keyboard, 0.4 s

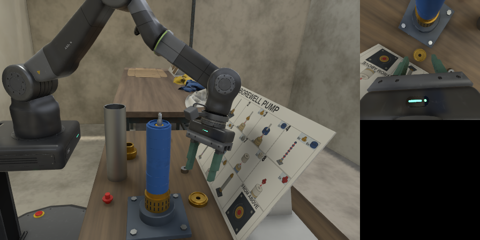R 70 315 513, -18 97 -18, -72 -1 69, 61. Base. Camera 1129, 2 33 94, 100 -6 0

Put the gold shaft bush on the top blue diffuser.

> d2 f28 s1 z7
